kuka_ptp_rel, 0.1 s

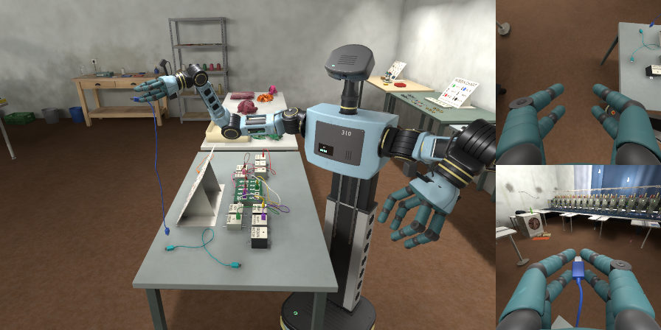R joints 67 58 -12 90 37 -72 107, 608 -525 671, 93 -31 -19, -32 -95 0, 5, tips 19 -11 131, 19 10 131, -19 15 132, -19 -15 132. L joints 123 63 -103 72 -61 82 -124, 572 362 504, 39 -40 -83, -71 -71 0, 40, tips 19 28 131, 19 -28 131, -19 -28 131, -19 28 131. Torso joints 811. Base. Camera 1136 480 888, -66 -62 -43, -67 74 -2

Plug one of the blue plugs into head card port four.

R: PTP_REL {A1 4.82, A2 -2.26, A3 -1.73, A4 -1.35, A5 -1.32, A6 -2.70, A7 -0.70}
R: GRIP(4.6)
R: SET_middle({middle_x 0.0, middle_y -1.0, middle_z -1.0})
L: GRIP(39.3)
